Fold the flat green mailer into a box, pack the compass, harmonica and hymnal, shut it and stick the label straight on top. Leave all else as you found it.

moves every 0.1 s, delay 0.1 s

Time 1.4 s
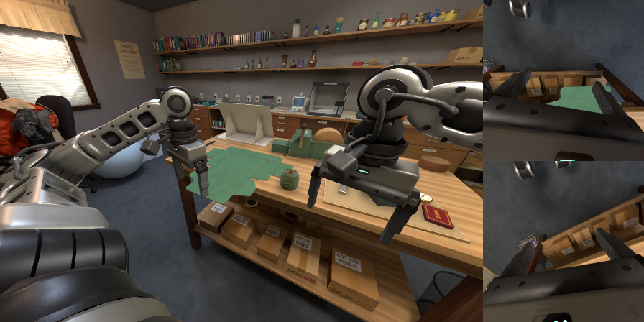C528 R548562306500600500426500567110e590524249 L466569341500600500426500567110e406546316 E543527

hold
R500497500 L500497500
R500490500e500491500 L500490500e500491500
R500482500e500482500 L500482500e500482500
R500477500e500477500 L500477500e500478500
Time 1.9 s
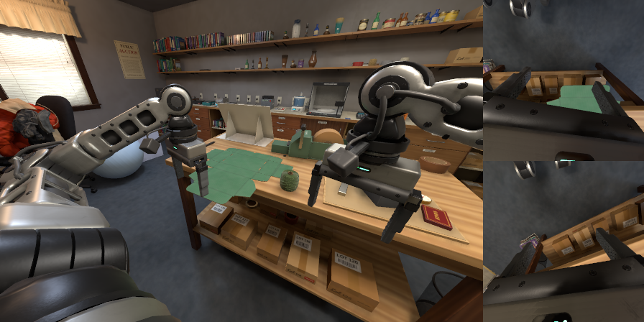C528 R548562306500600500426500567110e590525249 L466568341500600500426500567110e407547316 E543527

R500477500e500477500 L500477500e500477500
R499479500e500479500 L500479500e500478500
R499486500e501484500 L500486500e499483499
R500494500
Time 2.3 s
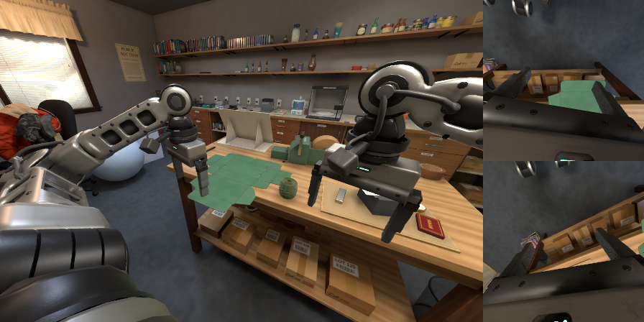C528 R548562306500600500426500567110e590524249 L466569341500600500426500567110e406546316 E543527

L500499500
hold
hold
hold
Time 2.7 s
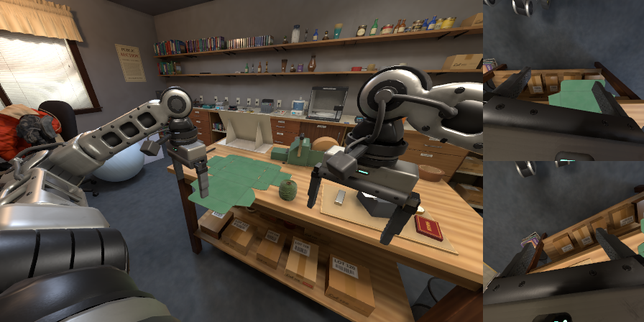C528 R548562306500600500426500567110e590524249 L466569341500600500426500567110e406546316 E543527

R500500500
B500500505
B501500512
B502500520
B503500528
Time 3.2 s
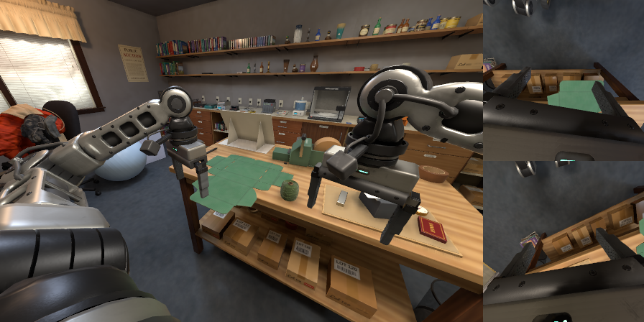C528 R548563306500600500426500567110e590524249 L466569341500600500426500567110e406546316 E543527

B504500536
R499500500 L499500500 B504500543
B505500549
B505500555
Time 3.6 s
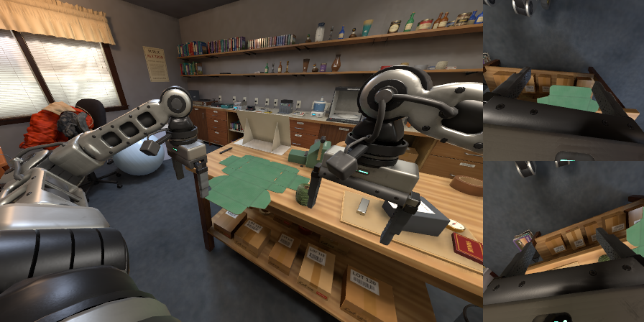C528 R548563306500600500426500567110e590524249 L466569341500600500426500567110e406546315 E543527

R500500501 B506501561
L499500500 B507501567
B507500571
B507500575
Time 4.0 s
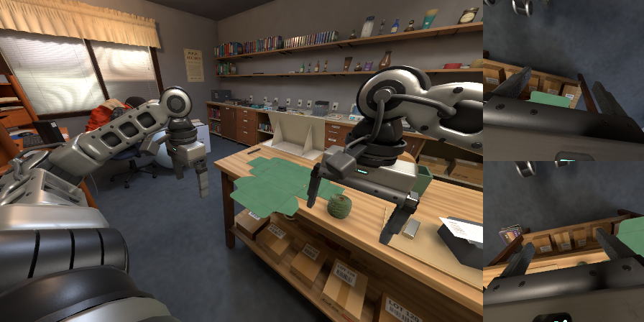C528 R548563306500600500426500567110e589524252 L466569341500600500426500567110e404546313 E543527

B507501577
R499500500 B508501580
B508501581
L500500499 B508500582
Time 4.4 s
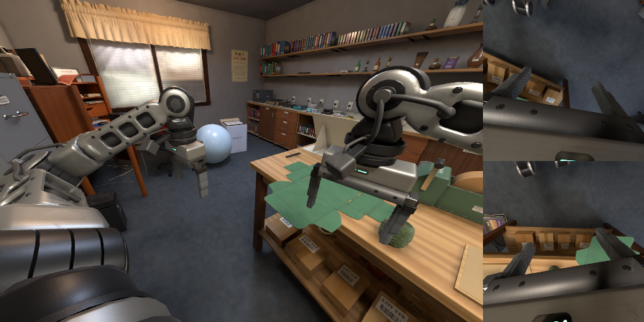C528 R548563306500600500426500567110e590524249 L466569341500600500426500567110e406546315 E543527

B508500582
B508500581
B508501579
B507501576
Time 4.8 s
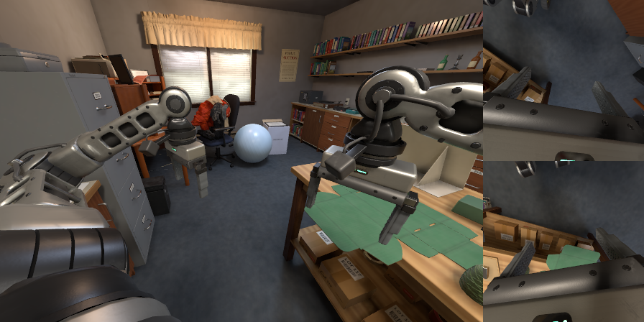C528 R548563306500600500426500567110e590524250 L466569341500600500426500567110e406546315 E543527

B507501573
L500500500 B507500570
B506500565
B506500559
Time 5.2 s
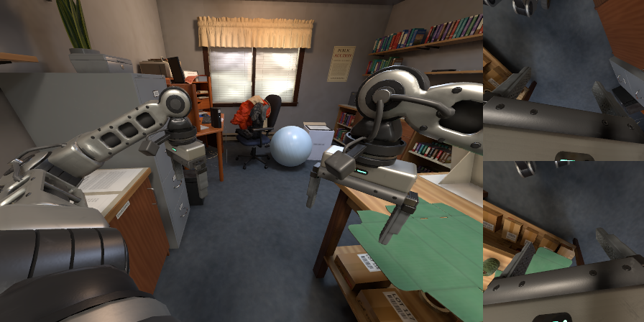C528 R548563306500600500426500567110e590524250 L466569341500600500426500567110e406546315 E543527

B505500553
L501500500 B505500547
B504501541
B503501533
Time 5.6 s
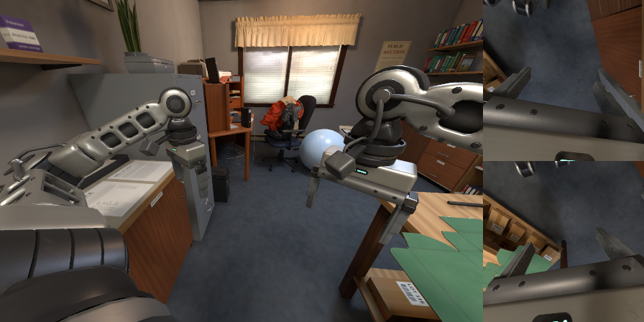C528 R548563306500600500426500567110e590524250 L466569341500600500426500567110e406546315 E543527

R501500500 B502500525
B502500518
L502500500 B501500510
R500500500 L501500501
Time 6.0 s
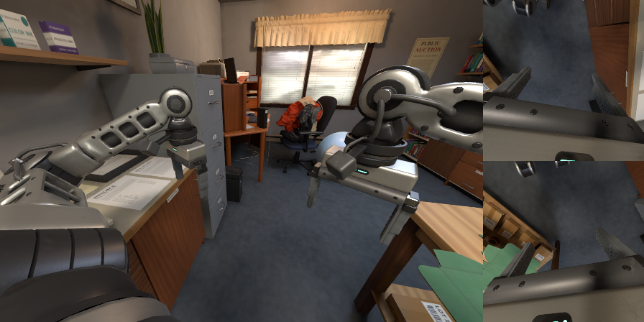C528 R548563306500600500426500567110e590524250 L466569341500600500426500567110e406546315 E543527

hold
hold
hold
R500500500
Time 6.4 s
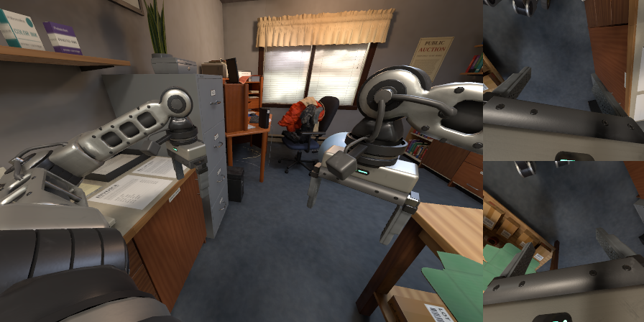C528 R548563306500600500426500567110e590524249 L466569341500600500426500567110e406546316 E543527

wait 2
E495501
E476504
E448509
E415514
E386518
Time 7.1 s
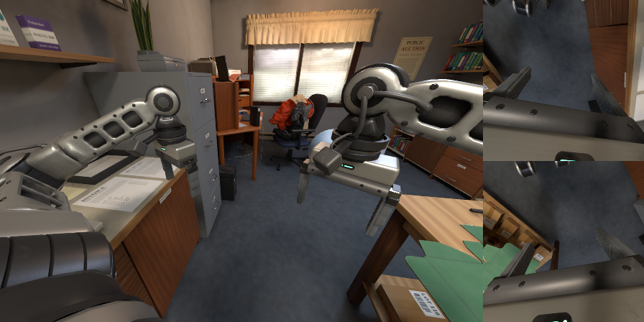C528 R541562310500600500420500560110e588524257 L456569338500600500420500560110e399546307 E538528

E364522
E352524
E350524
E359523
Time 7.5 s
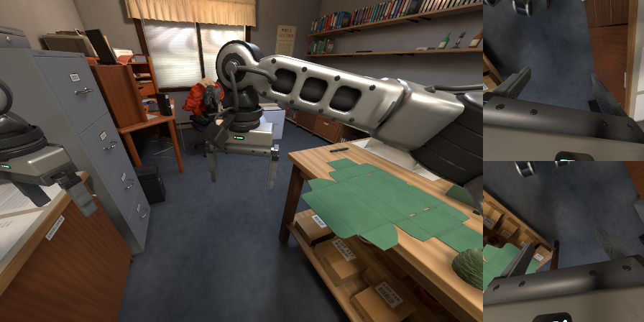C534 R493560318500600500401500510110e560522297 L406567298500600500401500510110e373544242 E507533

E379520
E407515
E441510
hold
